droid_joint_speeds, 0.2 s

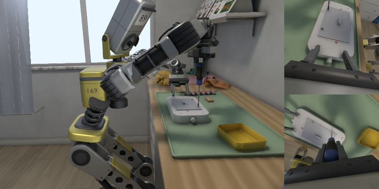R joints 126 21 -98 87 124 -97 24, 413 -57 210, 0 0 -100, 67 -74 0, 29. L joints 110 70 -115 120 135 -50 -61, 368 142 63, 0 -75 -66, -100 0 0, 70. Torso joints 232. Base. Camera 136 -999 383, 1 96 -27, 100 -2 -2

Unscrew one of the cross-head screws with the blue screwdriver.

[-0.23, 0.03, 0.32, 0.04, -0.23, -0.15, -2.03, 1.00, -0.01, 0.00, -0.01, 0.00, 0.00, 0.01, -0.01, 0.37, 0.005, 0.000, 0.000, 0.00]
